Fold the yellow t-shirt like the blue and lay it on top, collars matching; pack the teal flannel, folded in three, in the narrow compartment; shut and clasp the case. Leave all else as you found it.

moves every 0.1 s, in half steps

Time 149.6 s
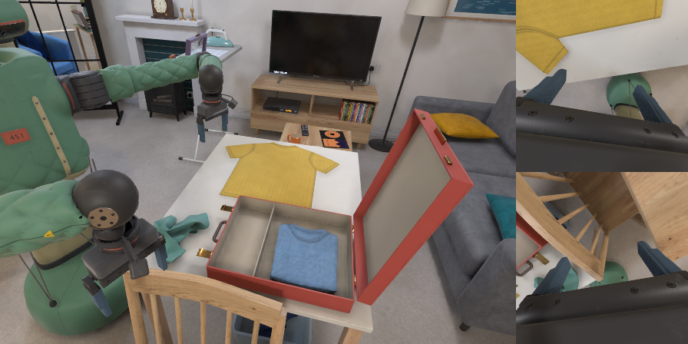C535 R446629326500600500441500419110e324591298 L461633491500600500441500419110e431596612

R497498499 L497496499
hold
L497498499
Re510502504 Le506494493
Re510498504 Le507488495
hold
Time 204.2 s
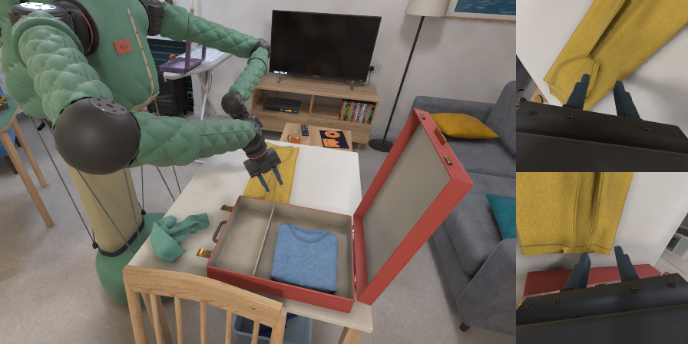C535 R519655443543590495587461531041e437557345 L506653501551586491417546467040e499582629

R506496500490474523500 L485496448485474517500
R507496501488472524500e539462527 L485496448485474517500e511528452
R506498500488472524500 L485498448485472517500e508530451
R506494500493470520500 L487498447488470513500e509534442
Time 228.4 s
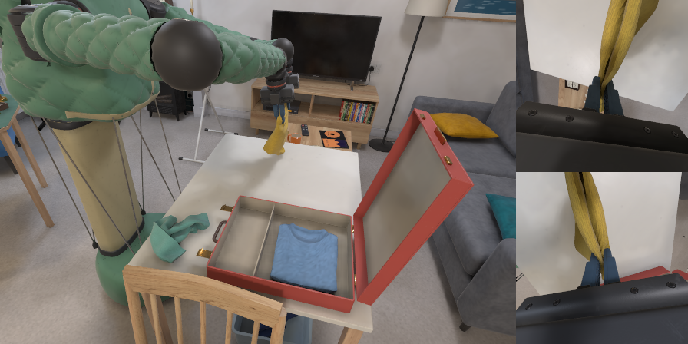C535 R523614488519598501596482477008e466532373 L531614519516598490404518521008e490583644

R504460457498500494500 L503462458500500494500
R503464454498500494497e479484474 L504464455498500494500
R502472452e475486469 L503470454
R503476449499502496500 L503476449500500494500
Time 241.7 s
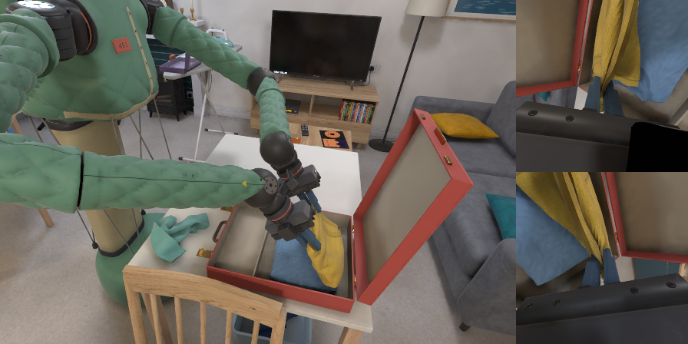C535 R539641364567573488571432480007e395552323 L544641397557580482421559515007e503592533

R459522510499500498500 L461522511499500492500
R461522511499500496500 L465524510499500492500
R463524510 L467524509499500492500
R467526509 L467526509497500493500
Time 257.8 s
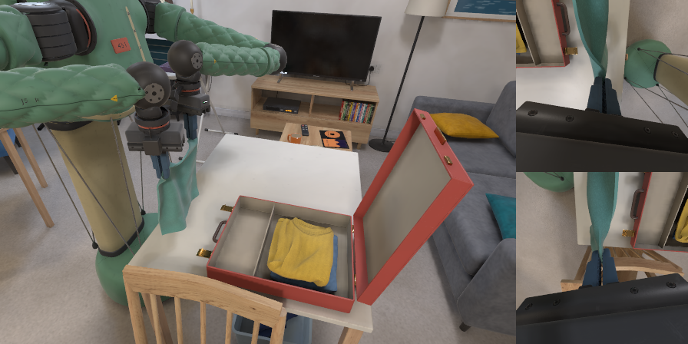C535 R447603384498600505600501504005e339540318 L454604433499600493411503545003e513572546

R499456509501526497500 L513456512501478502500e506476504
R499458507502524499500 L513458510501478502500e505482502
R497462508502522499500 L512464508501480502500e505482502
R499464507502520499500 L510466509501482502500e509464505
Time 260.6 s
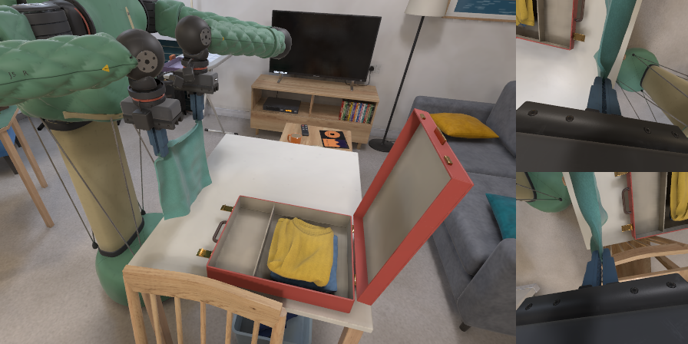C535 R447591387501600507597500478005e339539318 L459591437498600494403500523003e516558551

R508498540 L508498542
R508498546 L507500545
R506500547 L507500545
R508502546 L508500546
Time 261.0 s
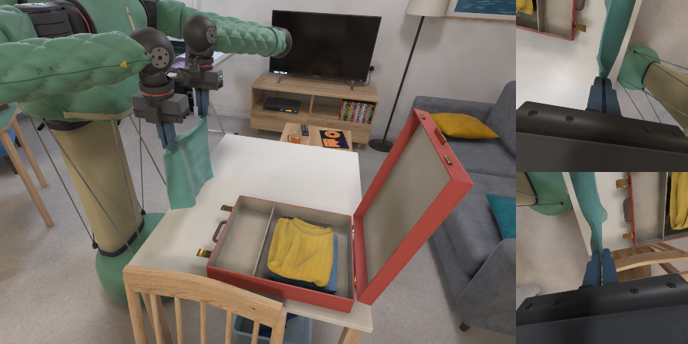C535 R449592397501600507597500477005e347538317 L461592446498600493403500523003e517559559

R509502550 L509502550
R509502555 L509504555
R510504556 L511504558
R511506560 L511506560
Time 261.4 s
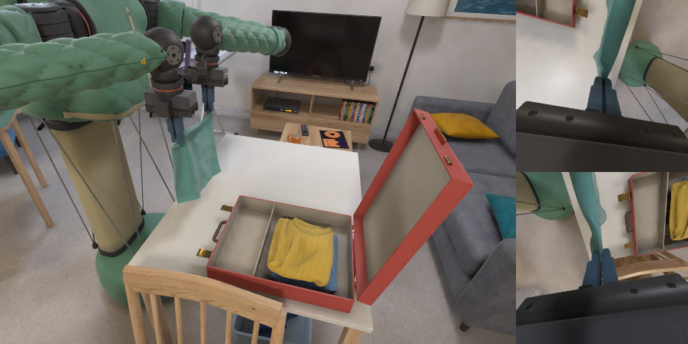C535 R452593408501600507597500477005e359538317 L464593458498600493403500523003e518560572

R512508562 L512506562
R512508562 L510508563
R511508565 L511510565
R512508566 L512510566
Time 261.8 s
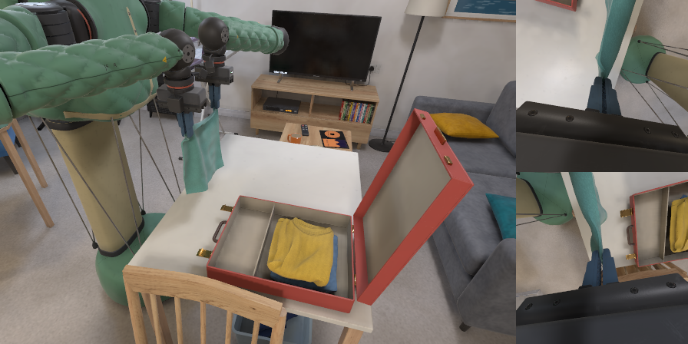C535 R455596421501600507597500477005e375539318 L467596471498600493403500523003e517561586

R514512572 L514512572
R517514575501500502500 L517514575501500502500
R521516580501500504500 L521516580501500504500
R526518580501500504500 L526518580501500504500
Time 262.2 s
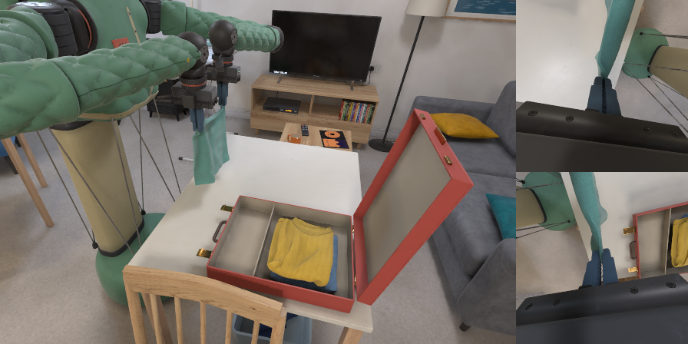C535 R460599437499600507597502478005e396542323 L472599487496600494403498523003e513563605

R526524580501500504500 L526524580501500504500
R529526577501500504500 L527528578501500504500
R529528566501502504500e596450545 L528528569501500504500e463506586
R528532558501500504500 L528530560502500506500e465506574
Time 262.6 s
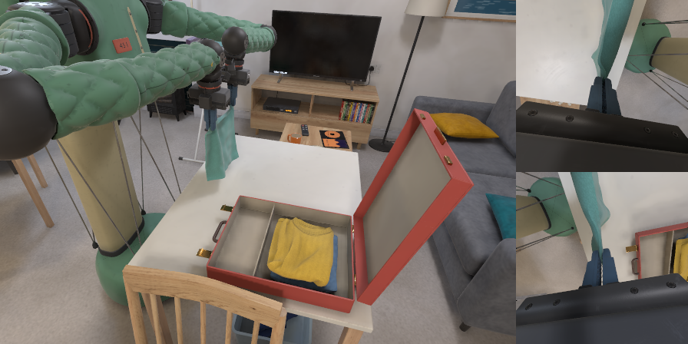C535 R466606451497600508597505477005e417542331 L478606502493600495403495524003e505565625

R531534544502500506500 L529534546502500506500e470510559
R532538530501500508500 L532538532501500508500
R541542516502500510500 L542544518502500510500
R549550508503500514500 L549550508503500514500
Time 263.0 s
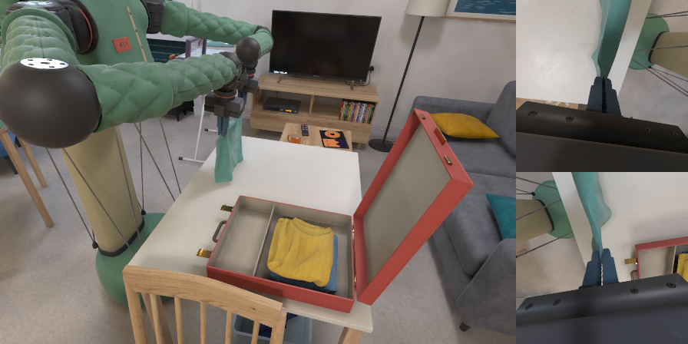C535 R475615457489599509597512478005e429541338 L486615508486599496404488524003e500568635

R556554501504500516500 L556554501503500514500
R559552496503500514500 L559554498503500514500
R555548493503500512500 L555548493503500512500
R552546490503500512500e529528523 L552544490503500512500
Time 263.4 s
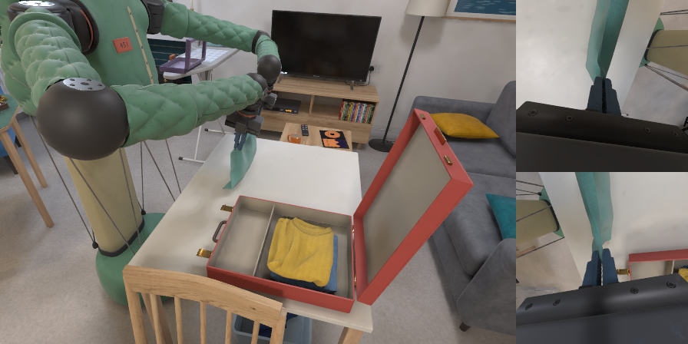C535 R488627456478597512595524479005e435549343 L499627507476597498406477523003e499573634

R549540489504500509500e526522522 L549542489504502509500
R549538489503498507500 L549540489504502509500
R549540487502498510500 L549540489502500510500
R547538488502500510500 L548538490501500508500
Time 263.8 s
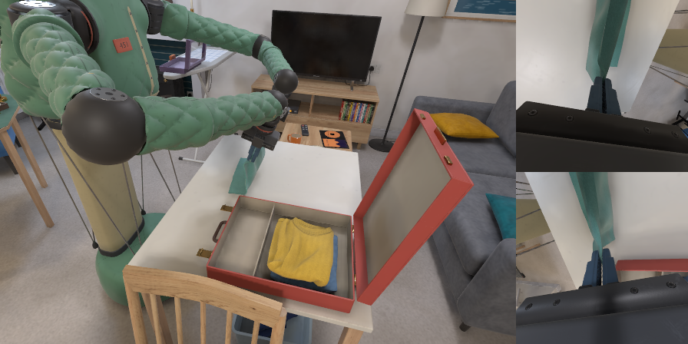C535 R499636453471595514593531481005e440553347 L510636504468595500408469524003e501577628

R546534490500500506500 L546536490502500506500
R544532491500500504500 L544532491501500504500e512512465
R542530492 L541530490e513508467
R539528491 L540528492500500500500
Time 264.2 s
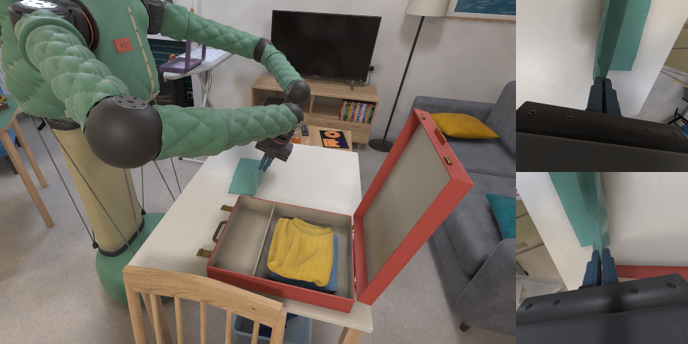C535 R508643451468594514592534480005e445557351 L520644502465594501409466523003e502579622

R536528492e526516526 L537526491
R536524492 L536524492
R533522491 L534522493
R531522492 L532522494
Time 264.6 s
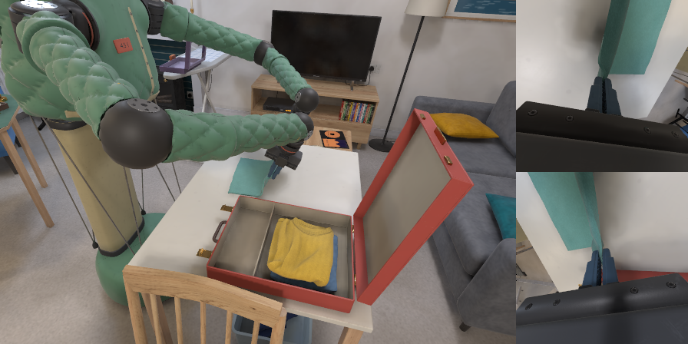C535 R516649449468594514592534480005e448560354 L528649500465594501409466523003e504582618

R528518495 L527518493
R524514495 L524516495
R514508497 L514508498
hold
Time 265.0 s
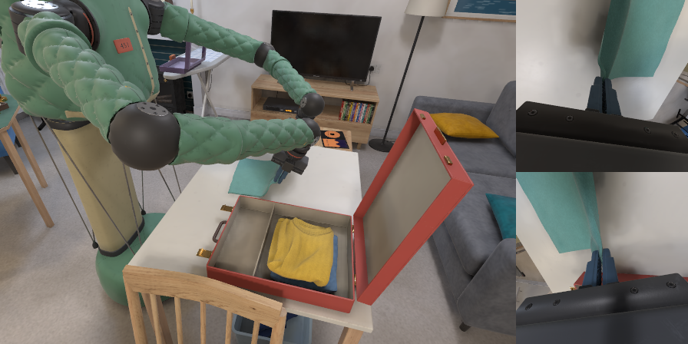C535 R521652448468594514592534480005e450562357 L533653499465594501409466523003e504583615

hold
L498498501
hold
hold
hold
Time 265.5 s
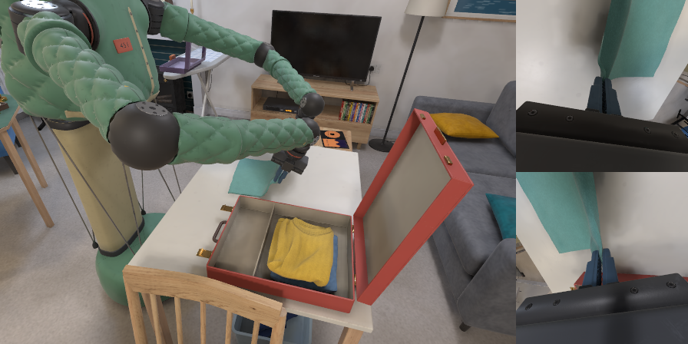C535 R521652448469594514592534480005e450562357 L533653499465594501409466523003e504583615

R497498499 L497496499
R497498499 L497496499
hold
hold
R498500501498498494500 L494500502500500494500
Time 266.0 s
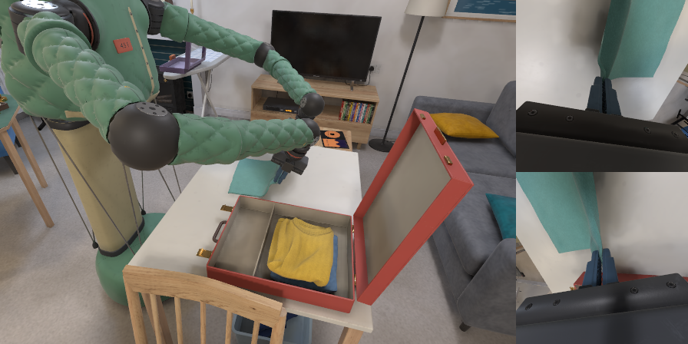C535 R521652448469594514592534480005e450562357 L533653499465594501409466523003e504583615

R499502503497498488500 L491502504497498488500
R497504503495500483500 L487504505497496482500
R496504501494500481500e499496498 L488504507496496480500
R494506502495498476500 L485504506496496478500
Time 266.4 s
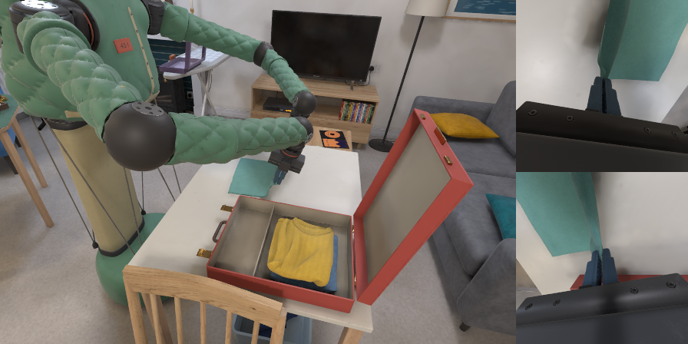C535 R520654448479597511595523480005e449561355 L531654500477597499405478522003e503583619

R496506501494498474500 L483506507497496475500
R494510502493500473500 L481508506497496471500e492498518
R494510502493500471500 L480510504496496469500
R490510502493498466500 L478510504495496465500
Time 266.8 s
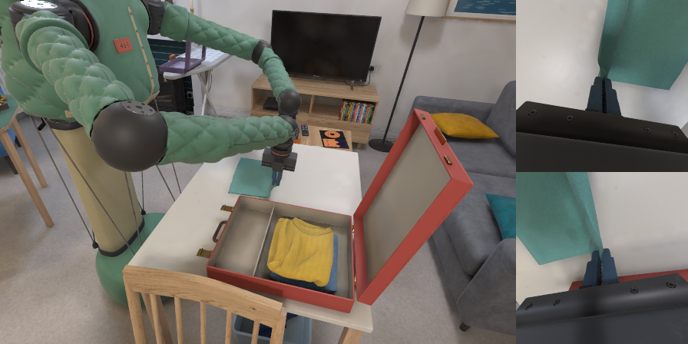C535 R520656449499600505598503480005e445560352 L527656501497600495402498520003e500582625

R486510502492498464500 L478510504494496464500
R480512504491498463500 L478510504496494463500
R478514504491498461500 L477512507495494461500
R478514504491498463500e484524491 L479514506495496461500
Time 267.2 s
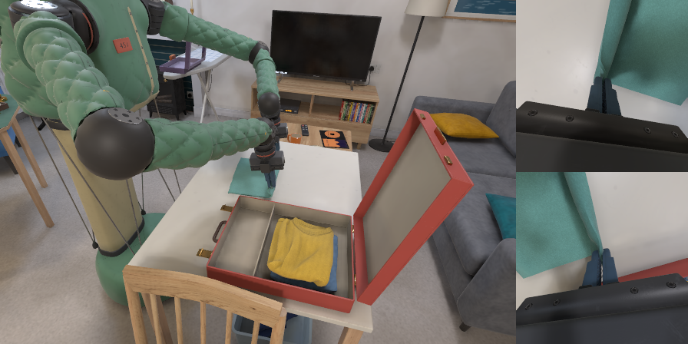C535 R516659449525597499595475483005e440563349 L523659502524597492404525515003e497585630

R478514504491500463500e484528493 L476516505495496461500
R482512503491500463500e486532497 L478514504498496464500
R480514504493498466500 L479514506499496466500
R482512503494498468500 L482514503498498468500
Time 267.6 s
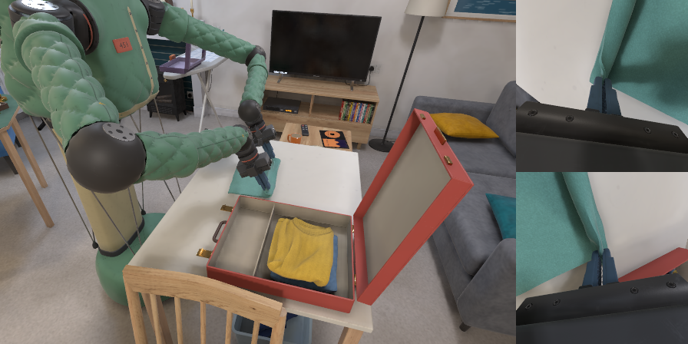C535 R512663450549587494586451486005e436569347 L519662503549587490414550512003e493591632

R482512503494498470500 L482514503499498470500
R484510502494498474500 L484510502498498473500
R486508502495500476500 L484510502499498477500
R486510502496500478500 L486510502500498478500
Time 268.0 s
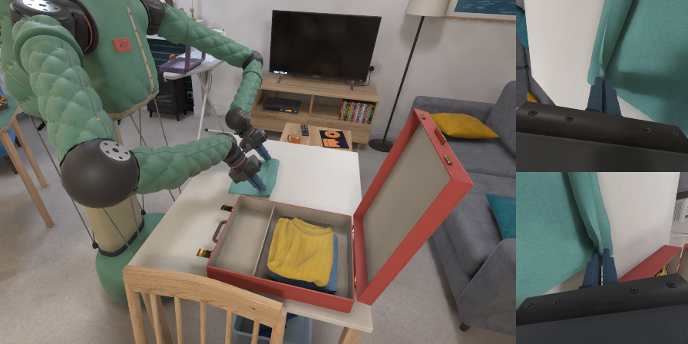C535 R509665451565576492575435489005e432576346 L515665503565575490425566510003e490597631

R488508503495498483500 L490510502499498481500e497518488
R492504501496500489500 L494506502
L498500501500498496500
hold
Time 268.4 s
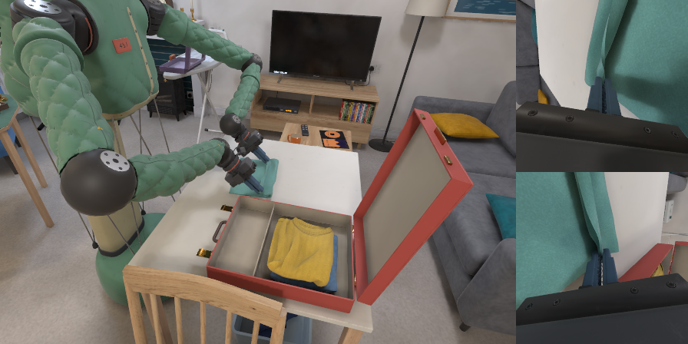C535 R508667451571570490569428491005e431580347 L514667503571570490431572509003e490600630

hold
L499496503
hold
L497496503
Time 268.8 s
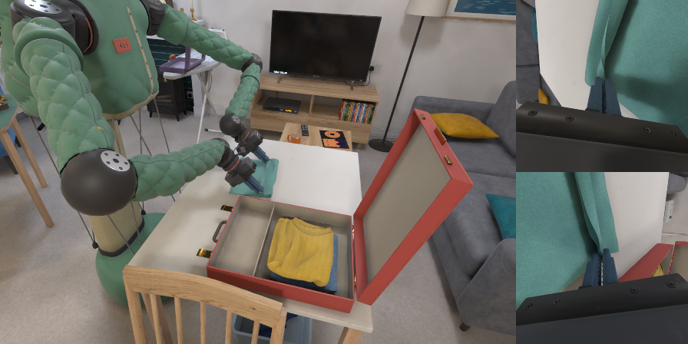C535 R508667451571570490569428491005e431580347 L514667503571570491431572509003e490600630

L497496503
L499496503
hold
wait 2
R498492501500500500512 L496492501500500500514
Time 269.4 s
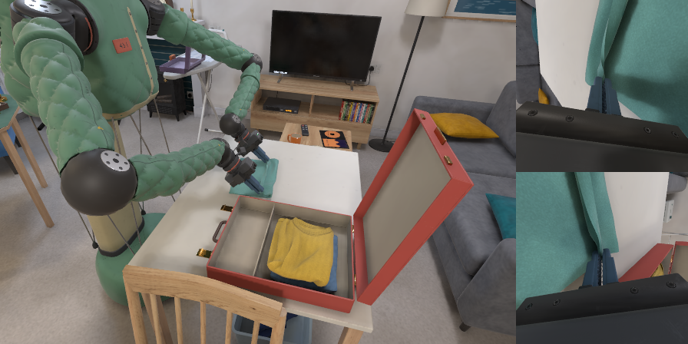C535 R508667451571570490569428491005e431580347 L514667503571570490431572509003e490600630

R494484502e506488500 L493484503
R487470505 L484472504
R481462507 L477466503
R487472505 L483476500
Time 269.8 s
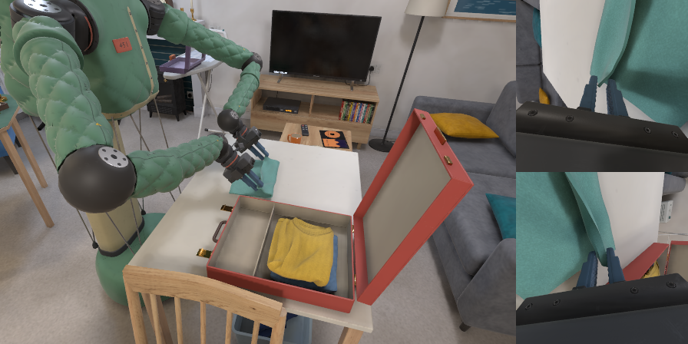C535 R505662452571570490569428491017e431578346 L511662504571570490431572509017e490599631

hold
hold
R498498501 L500498500
hold
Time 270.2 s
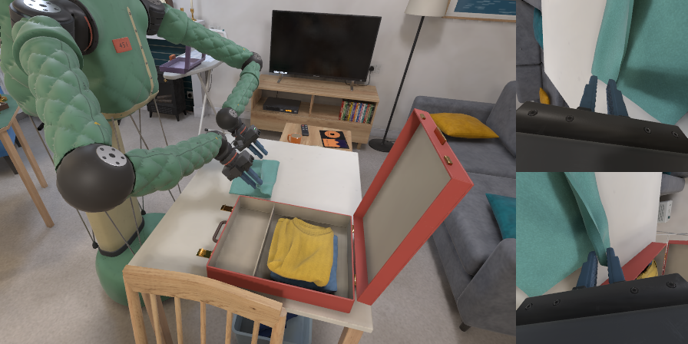C535 R505661452571570490569428491017e431577346 L511661504571570491431572509017e490598631

hold
hold
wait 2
L497498499
hold
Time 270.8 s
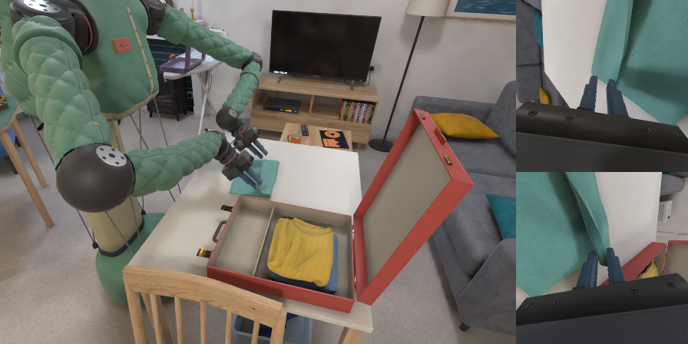C535 R505661452571570490569428491017e431577346 L511661504571570490431572509017e490598631

hold
L498498501
hold
R496496501500500500514 L496498501500500500514
R489490504500500506500 L488492503500500506500
R477486507502500514500 L478486504502500514500
R467482509503500523500 L470480506503500523500
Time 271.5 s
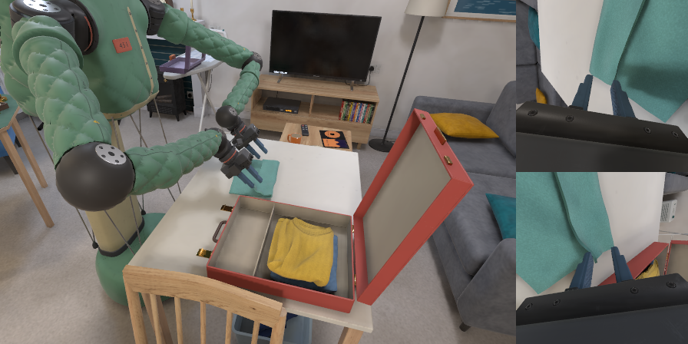C535 R503659453567573490573432490031e431576345 L508660504567573491427568509031e490598632

R465482510504500526500e512468497 L464482508504500526500e508480503
R463484510504500531500 L462484507504500531500e510480503
R459488510505500533500 L460488508505500533500e508484503
R456496509505500535500 L460494508505500535500
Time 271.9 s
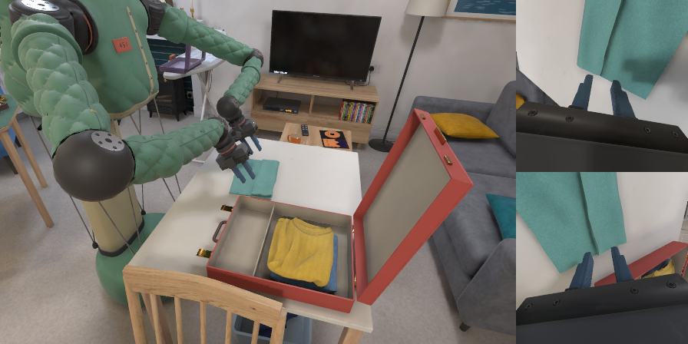C535 R495657455550586493585449488031e433570344 L501657506550586493415551511031e491594633

R456500509504500537500 L460498508503500535500
R460504508503500535500 L461504505503500535500
R464506506505500535500 L464506506503500535500
R467510505505500533500 L467508505505500533500
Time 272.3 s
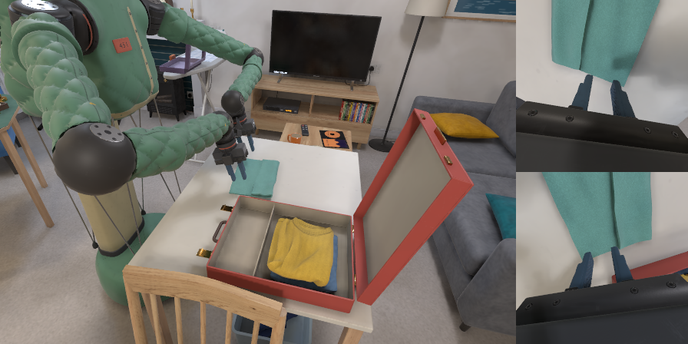C535 R487658456527596496595473487031e434567345 L493658507526596496404527513031e491593633

R471512503503500529500e512496508 L473512502505500528500
R473514502503500525500e512496508 L477512501503500523500
R478514500503500518500 L479512502501500519500
R487506501500500511500 L488506503503500512500
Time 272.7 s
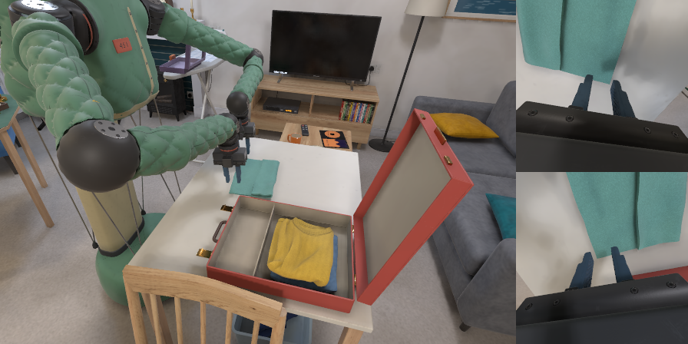C535 R481661456509600499599491486031e435566345 L488661507509600498401509513031e491595633

R496500500500500504500
L498498501500500500500
R498498501
R498500501 L498500501
